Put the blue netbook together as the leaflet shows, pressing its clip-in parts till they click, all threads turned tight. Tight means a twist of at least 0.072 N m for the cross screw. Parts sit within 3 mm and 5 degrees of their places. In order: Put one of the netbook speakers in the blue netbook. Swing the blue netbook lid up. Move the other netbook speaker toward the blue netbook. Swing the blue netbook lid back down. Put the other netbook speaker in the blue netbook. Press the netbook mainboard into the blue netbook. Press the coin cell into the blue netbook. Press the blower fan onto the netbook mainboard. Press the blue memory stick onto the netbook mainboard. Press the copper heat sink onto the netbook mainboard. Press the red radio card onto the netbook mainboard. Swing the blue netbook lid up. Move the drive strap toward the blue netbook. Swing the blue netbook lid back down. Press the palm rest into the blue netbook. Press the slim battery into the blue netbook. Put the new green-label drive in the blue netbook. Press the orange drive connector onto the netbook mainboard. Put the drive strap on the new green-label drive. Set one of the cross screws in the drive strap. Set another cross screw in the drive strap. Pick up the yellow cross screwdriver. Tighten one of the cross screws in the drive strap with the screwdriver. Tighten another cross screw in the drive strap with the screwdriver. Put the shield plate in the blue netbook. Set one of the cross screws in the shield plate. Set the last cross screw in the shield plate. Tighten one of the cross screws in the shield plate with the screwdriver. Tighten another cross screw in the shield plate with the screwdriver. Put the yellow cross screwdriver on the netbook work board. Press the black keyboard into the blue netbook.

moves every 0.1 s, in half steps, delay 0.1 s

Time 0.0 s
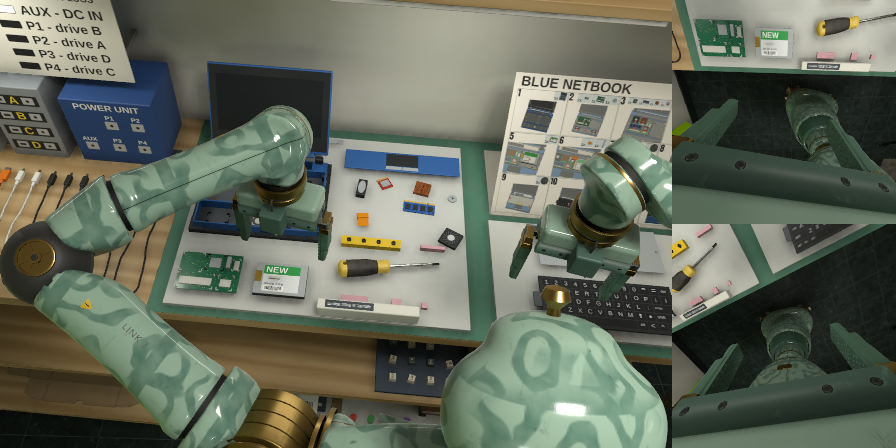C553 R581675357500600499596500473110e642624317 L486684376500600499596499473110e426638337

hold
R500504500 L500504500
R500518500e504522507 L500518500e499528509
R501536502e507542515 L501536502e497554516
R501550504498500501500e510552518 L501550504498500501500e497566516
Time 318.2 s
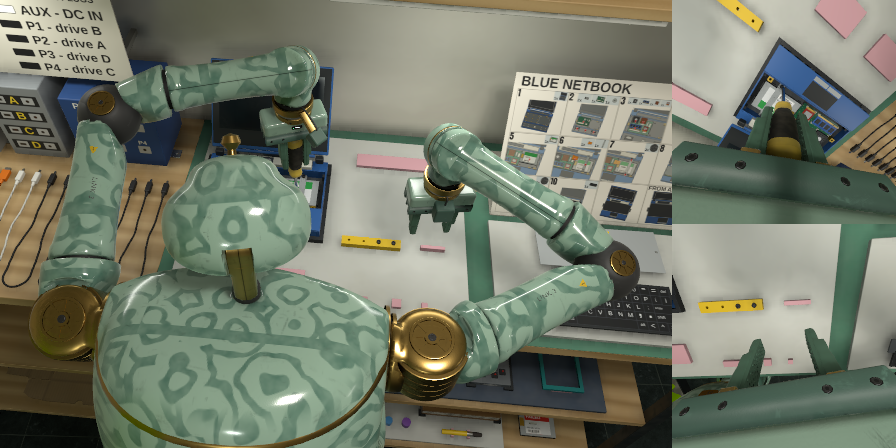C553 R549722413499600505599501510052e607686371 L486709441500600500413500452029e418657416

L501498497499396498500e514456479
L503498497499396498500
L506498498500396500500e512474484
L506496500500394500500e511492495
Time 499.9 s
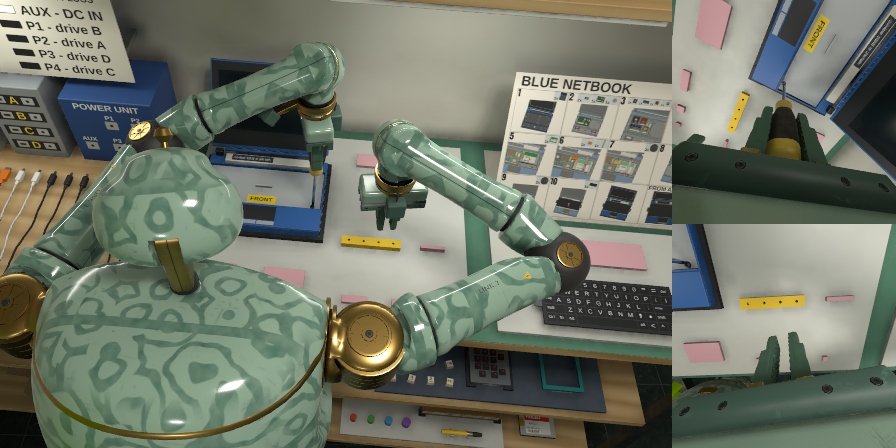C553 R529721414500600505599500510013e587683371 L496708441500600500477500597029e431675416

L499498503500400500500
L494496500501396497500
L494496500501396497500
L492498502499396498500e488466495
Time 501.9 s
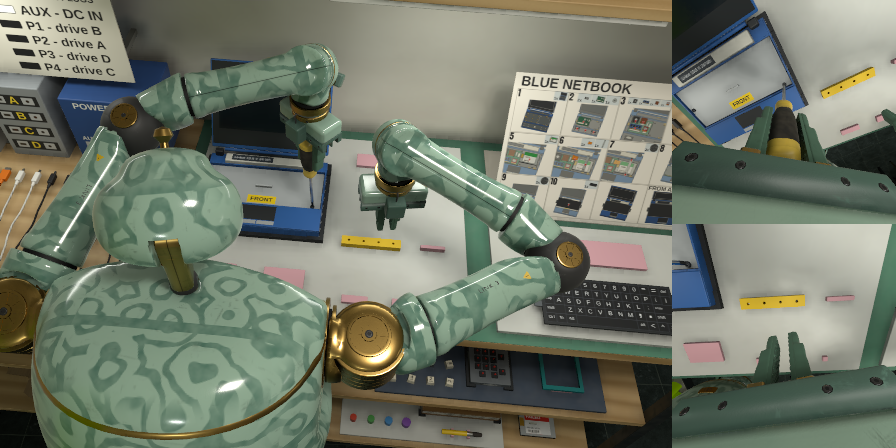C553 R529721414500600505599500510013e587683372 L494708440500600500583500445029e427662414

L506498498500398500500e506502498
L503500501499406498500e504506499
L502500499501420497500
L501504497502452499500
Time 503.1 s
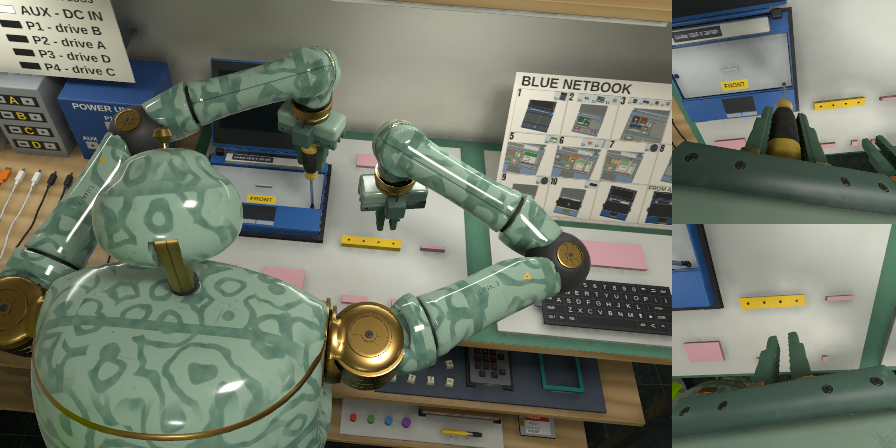C553 R529721414500600505599500510013e587683371 L494708439500600501586501449029e427669417

L495506506498612501500
L495506506498610501500
L499506503501610502500
L499506504501610502500e506516500
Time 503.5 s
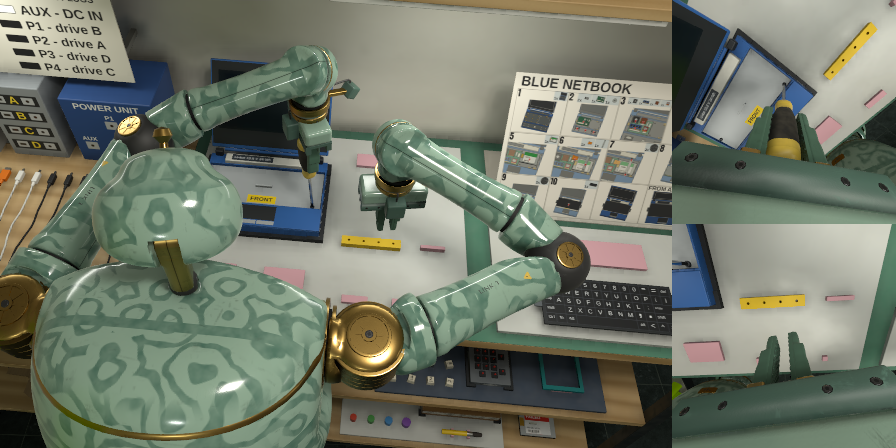C553 R529721414500600505599500510013e587683371 L493708440500600500524500403029e427675418

L502506508499612503500e505502496
L500504508498610501500e506502498
L500504506500610500500e502506499
L501504504502612499500e503506501
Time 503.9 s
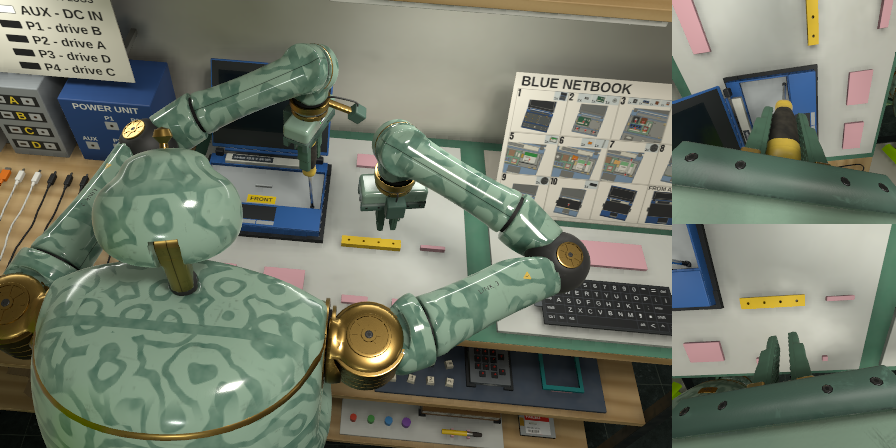C553 R529721414500600505599500510013e587683372 L493708441500600499448499414029e429677418

L503504503503610501500e506504498
L505504503503610501500e508500498
L505504503503610501500e508498498
L506504500503612501500e505502496
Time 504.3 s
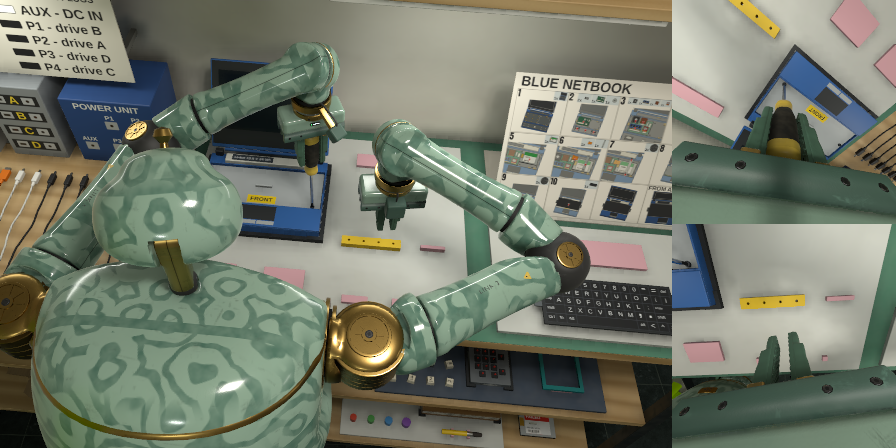C553 R529721414500600505599500510013e587683371 L494708442500600499403500477029e430677417

L505504503500610500500e506506498
L505504503500610500500e504504499
L504504499502610499500e503504501
L506504498502610499500e499504498
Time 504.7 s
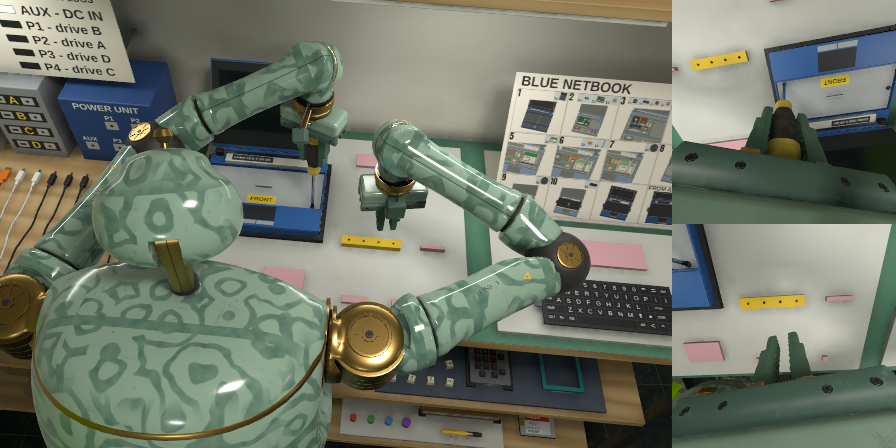C553 R529721414500600505599500510013e587683372 L495709442500600499421500562029e432677416

L503504497502608499500e501504502
L503504497502600499500e499502503
L503504497502584499500
L501504497502550499500
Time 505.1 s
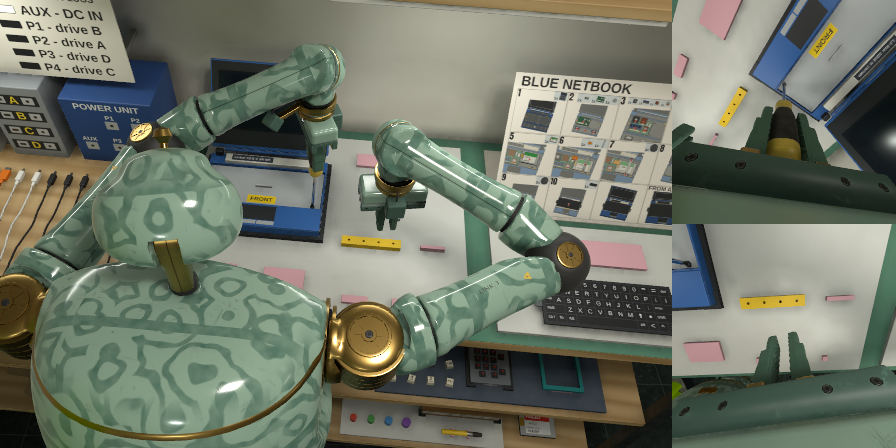C553 R529721414500600505599500510013e587683371 L496709441500600500484500599029e432677416

L500504500501520497500
hold
hold
L503498501502486499500
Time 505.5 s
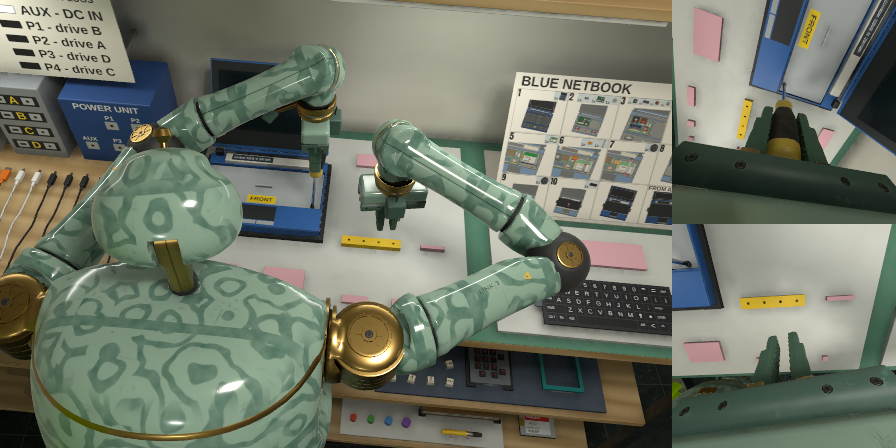C553 R529721414500600505599500510013e587683371 L496709441500600500499500600029e432677416

L503494501502468499500
L499492504501446497500
L497494505501428497500
L497496505502412499500
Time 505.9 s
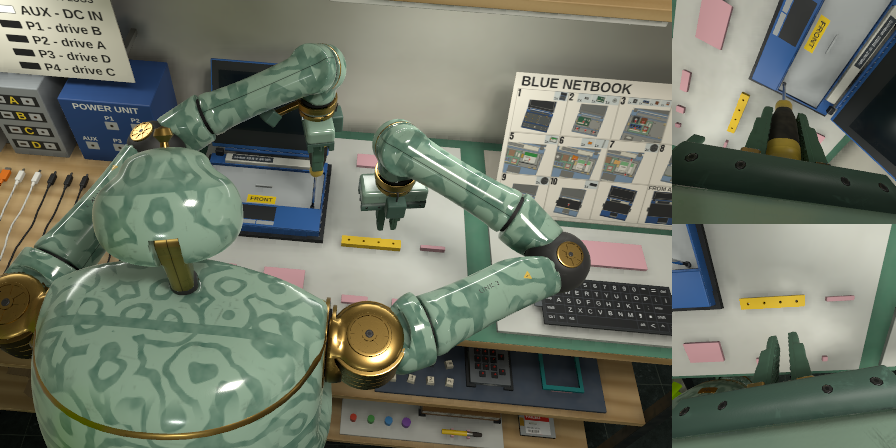C553 R529721414500600505599500510013e587683371 L496708442500600500470500595029e431674416

L498498501502402499500
L494498502501396497500
L492498502499396498500
L494498502500396500500e491470492
